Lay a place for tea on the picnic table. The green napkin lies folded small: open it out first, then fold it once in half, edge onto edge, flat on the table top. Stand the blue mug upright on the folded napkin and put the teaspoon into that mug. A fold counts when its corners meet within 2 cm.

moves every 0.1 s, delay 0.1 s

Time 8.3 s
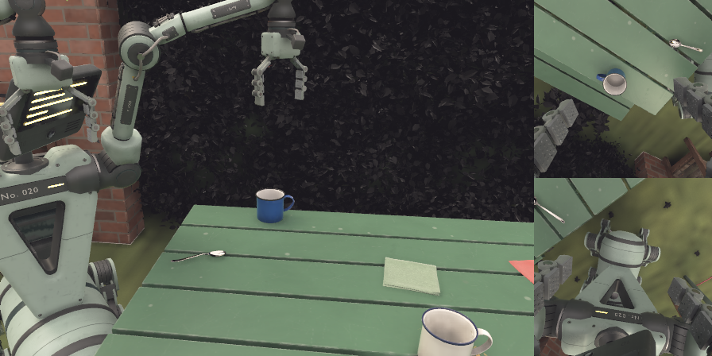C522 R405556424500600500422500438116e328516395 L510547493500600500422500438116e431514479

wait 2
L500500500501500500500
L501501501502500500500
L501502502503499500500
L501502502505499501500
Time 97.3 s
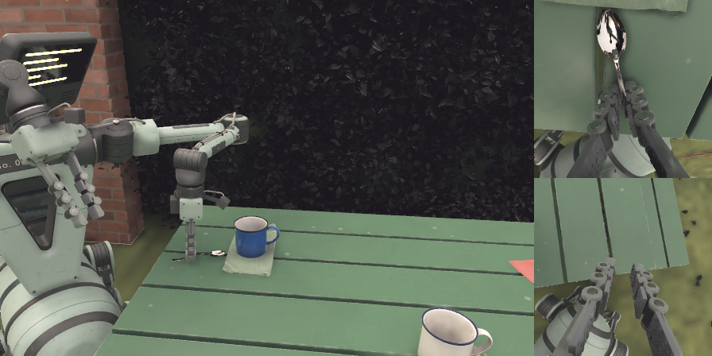C522 R425578401545586477455500410022e324515372 L455637463494600499522500402007e477578547

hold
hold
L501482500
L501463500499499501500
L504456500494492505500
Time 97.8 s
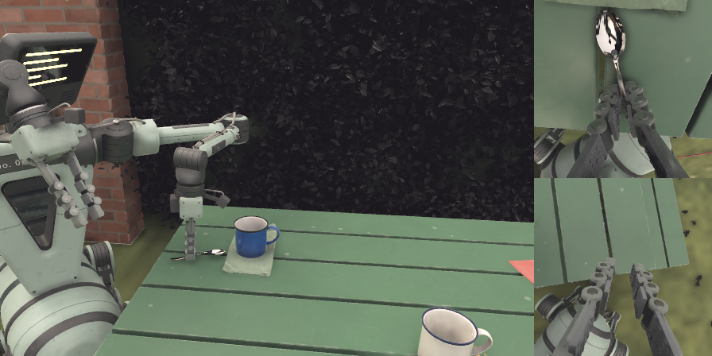C522 R425578401545586477455500410022e324515372 L455631463493600498522499402007e477577547

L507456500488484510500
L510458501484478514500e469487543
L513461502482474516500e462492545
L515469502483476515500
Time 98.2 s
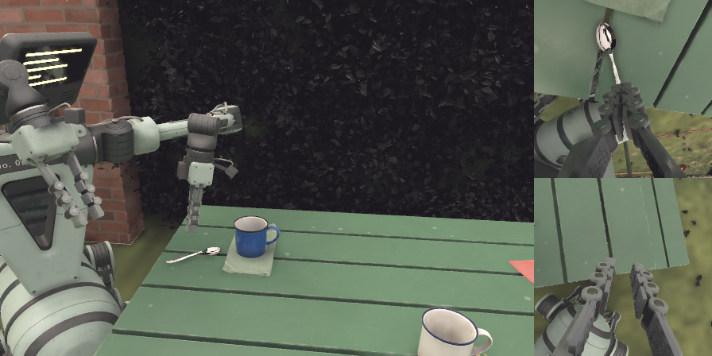C522 R425578401545586477455500410022e324515372 L458613463481595476547488413000e465572563

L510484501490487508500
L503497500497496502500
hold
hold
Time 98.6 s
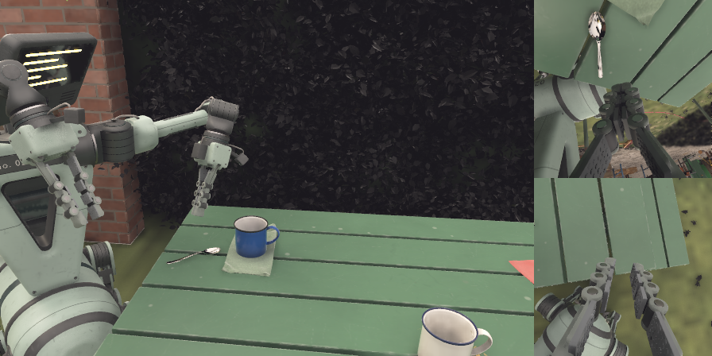C522 R425578401545586477455500410022e324515372 L461607464477589461563483424000e459571569

L496512500505504497532
L491524500510508494500
L489528499512510492500
L489529500513511492500
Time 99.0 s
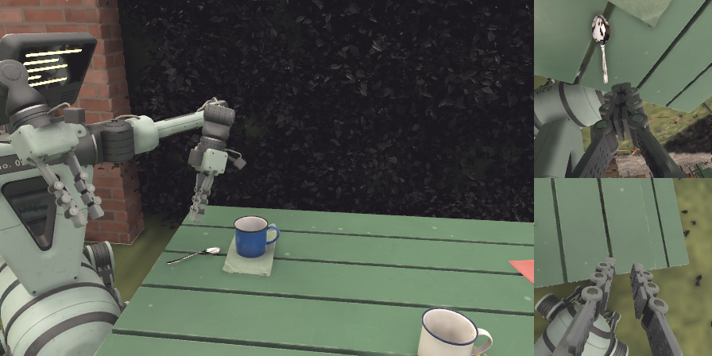C522 R425578401545586477455500410022e324515372 L459613464480594472556487418000e465572563

L489529500513511492500
L491528500512510492500
L493525500509507494500
L495521500506504497500
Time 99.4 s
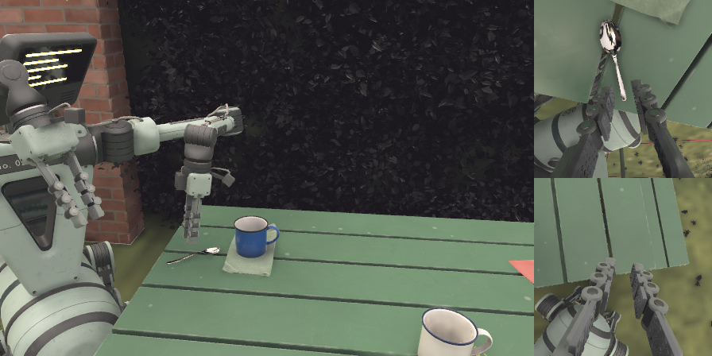C522 R425578401545586477455500410022e324515372 L455625464487599490542496409031e473575553

L497519500
L499518500
L500514500
L500510500
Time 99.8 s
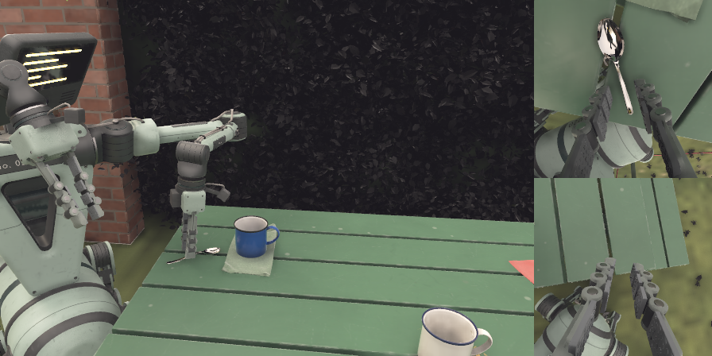C522 R425578401545586477455500410022e324515372 L453634463490599496539500408032e476577549

L500506500
L500502500500500499500
hold
hold
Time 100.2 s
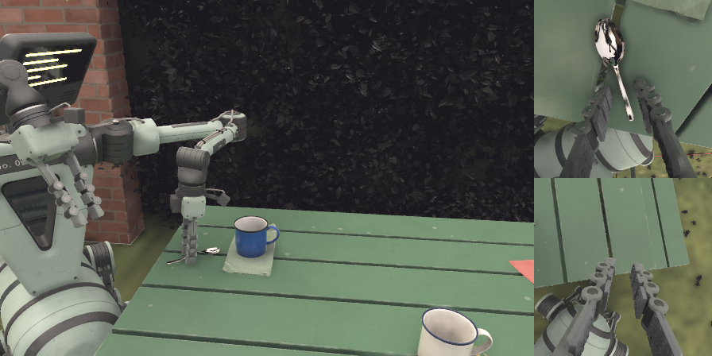C522 R425578401545586477455500410022e324515372 L453636463490599496539500408032e476577549

L501501500500500500490
L501501500500500500490
L500501500500500500490
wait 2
L501501500500500501477
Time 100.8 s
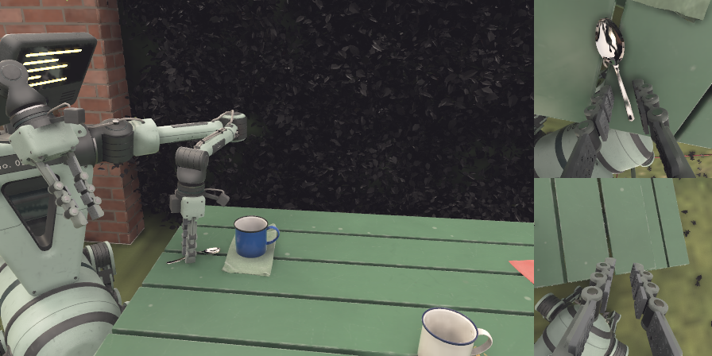C522 R425578401545586477455500410022e324515372 L453636463491599496539500408022e476577549

hold
L501501500500500500500
hold
hold
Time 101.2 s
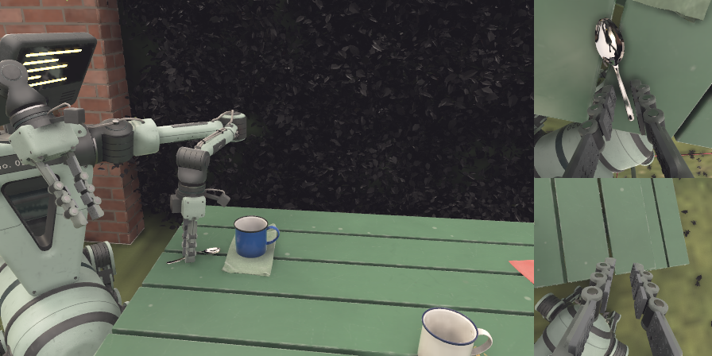C522 R425578401545586477455500410022e324515372 L454636463490599496539500408019e476577549

L500500500
hold
hold
hold
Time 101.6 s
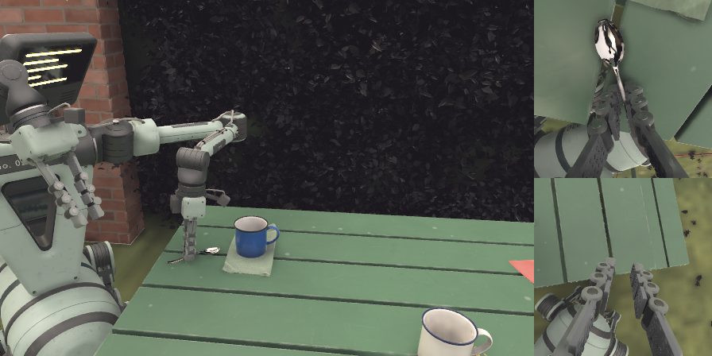C522 R425578401545586477455500410022e324515372 L454636463490599496539500408006e476577549

L500486500
L500471500
L501466501
L502467501499499501500
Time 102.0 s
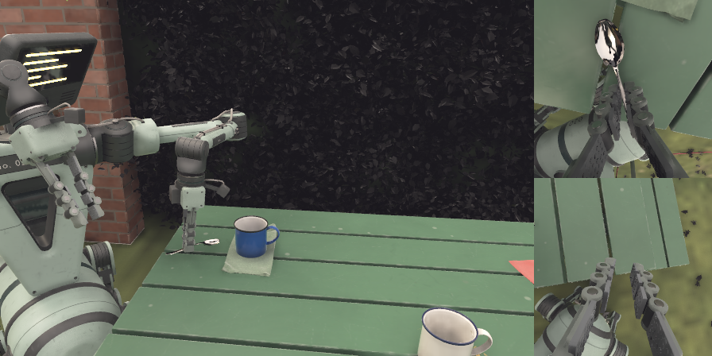C522 R425578401545586477455500410022e324515372 L454628464491599496539500408006e476577549

L503469500494492505500
L505471500488485508500
L508471500484481510500
L510471501482480512500e461492543
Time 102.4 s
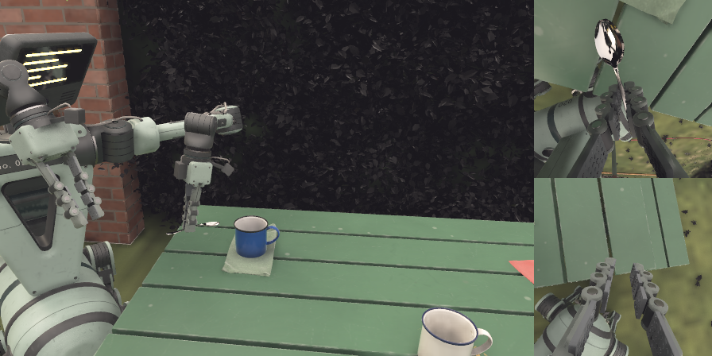C522 R425578401545586477456500410022e324515372 L455615464484597481553493415006e471573556

L513473502481480512500e457495540
L517476502482479512500e459498534
L519480503482479512500e459500529
L521483504482480511500e460501525
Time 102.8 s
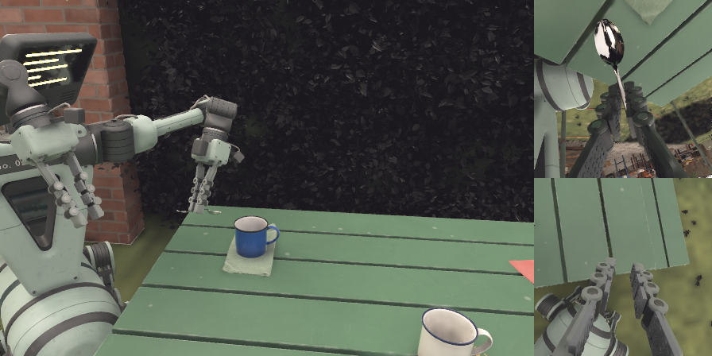C522 R425578401545586477456500410022e324515372 L463602465478581446581484443006e449571576

L523485504482479511500e462503521
L524486504483479511500e466508518
L525489505483480511500
L526492506484482510500
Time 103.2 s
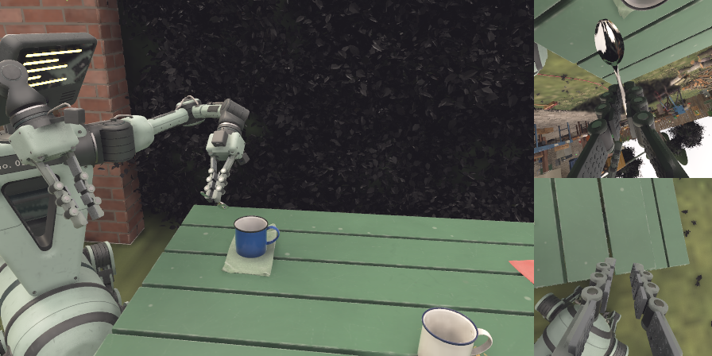C522 R425578401545586477455500410022e324515372 L474596467487560421596489475006e434574584

L531498507486484509500
L537502508489487507500
L535505508492490506500
L527507507494492505500
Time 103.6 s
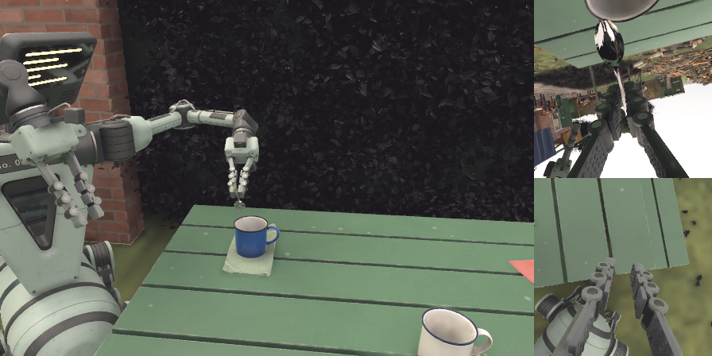C522 R425578401545586477455500410022e324515372 L488597470497544410600498496006e430577586

L515505504496495502500
hold
hold
hold
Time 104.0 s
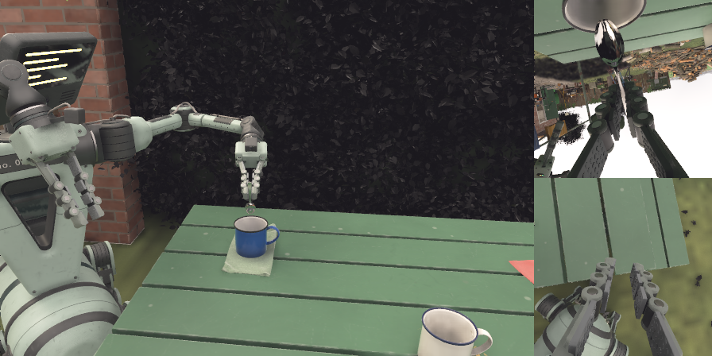C522 R425578401545586477455500410022e324515372 L492598471501540408600500501006e430579586

hold
hold
L500513498
L500528497e502505499
L501534498e500508500
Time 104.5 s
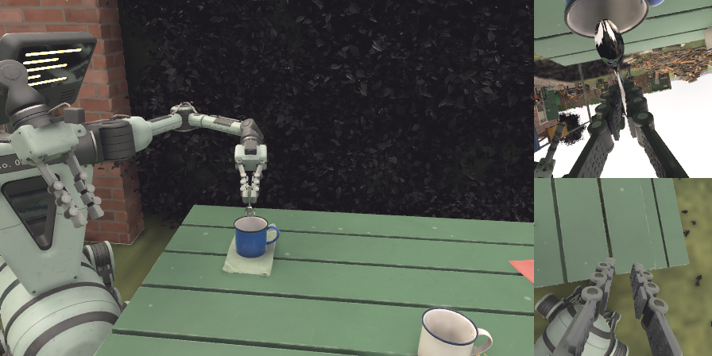C522 R425578401545586477455500410022e324515372 L492604470501540408600500501006e430579585

L500533499e500508500
L500529500e502504499
L500525500e502504499
L500518500e502502499
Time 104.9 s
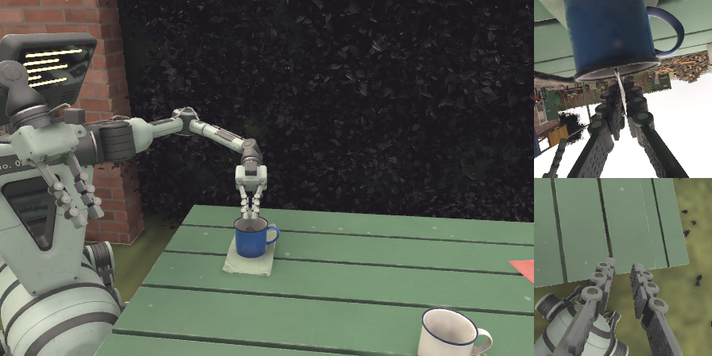C522 R425578401545586477455500410022e324515372 L492617470501540408600500501006e431583585

L500512500e500503500
L500507500
hold
hold
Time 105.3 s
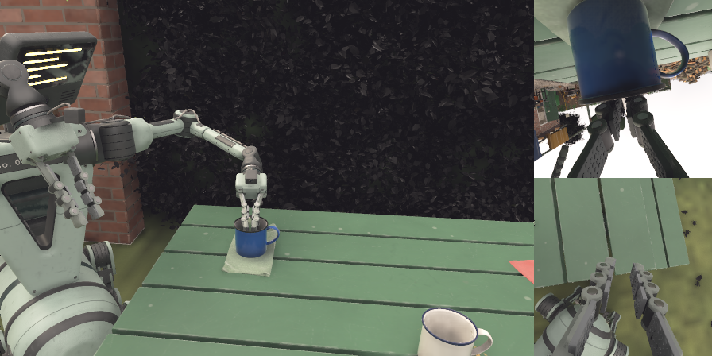C522 R425578401545586477455500410022e324515372 L492620470501540408600500501006e431583585

hold
L500499500500500500516
hold
hold
hold
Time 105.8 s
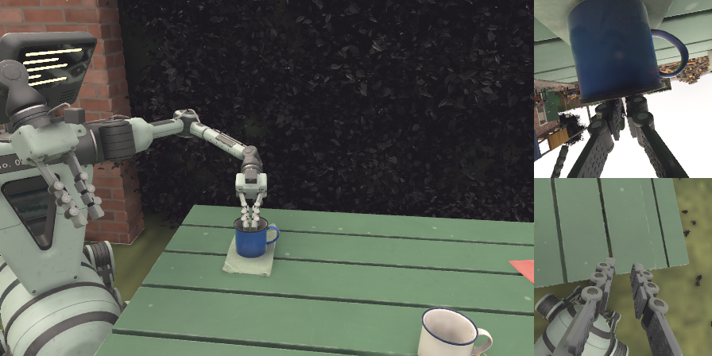C522 R425578401545586477455500410022e324515372 L492620470501540409600500501007e431583585

hold
hold
hold
hold
L500486510
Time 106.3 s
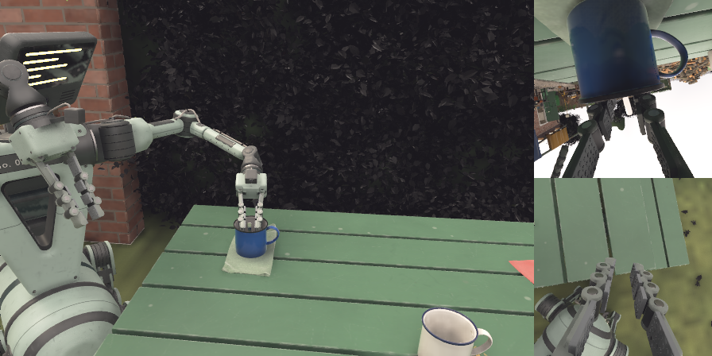C522 R425578401545586477455500410022e324515372 L492620470501540409600500501022e431583585

L500472519
L499465523
L499463523
L498457525
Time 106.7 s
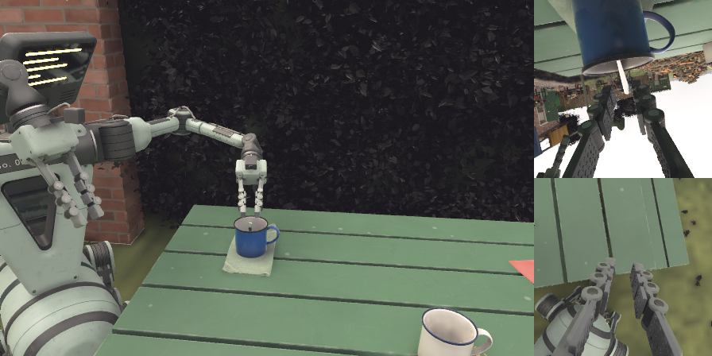C522 R425578401545586477455500410022e324515372 L492608478501541409600500501022e424581587

L496454526e484498504
L496461522
L498472516e494505501
L499485508e499506500
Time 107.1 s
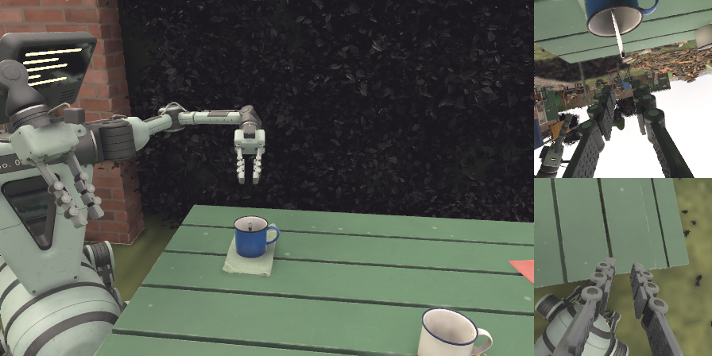C522 R425578401545586477455500410022e324515372 L491591488501541409600500501022e419580589

Le500503500
hold
hold
hold
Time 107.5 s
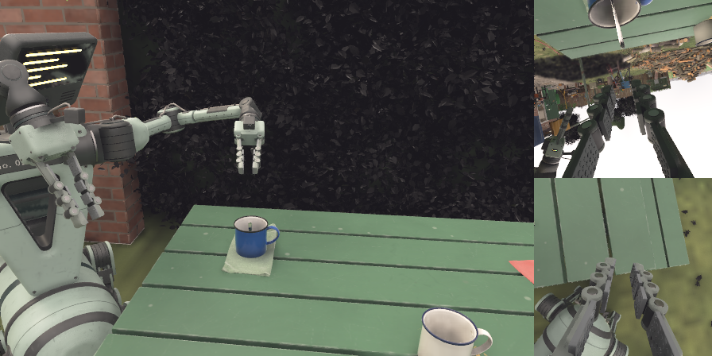C522 R425578401545586477455500410022e324515372 L490588489501541409600500501022e419581589

hold
hold
hold
hold
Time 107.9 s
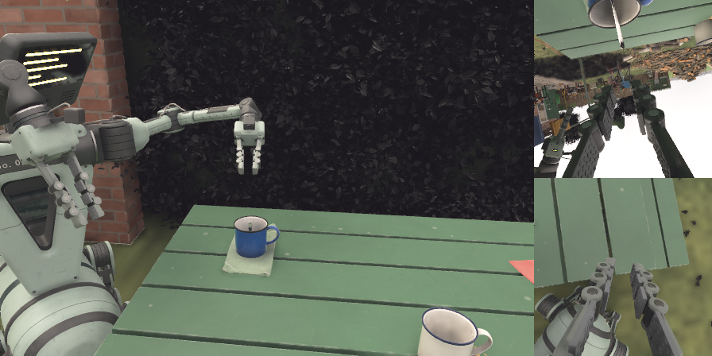C522 R425578401545586477455500410022e324515372 L490588489501540409600500501022e419581589

hold
hold
hold
hold
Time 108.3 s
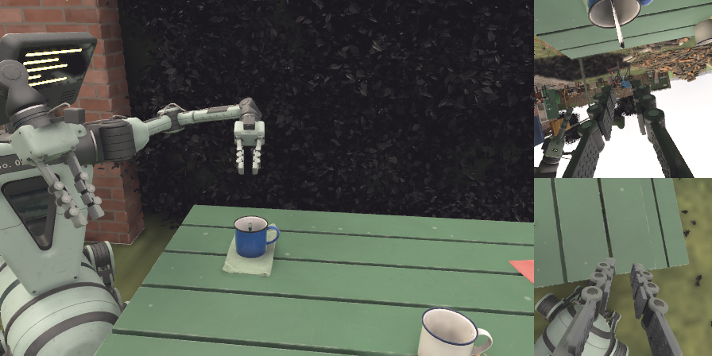C522 R425578401545586477455500410022e324515372 L490588489501540409600500501022e419581589

done
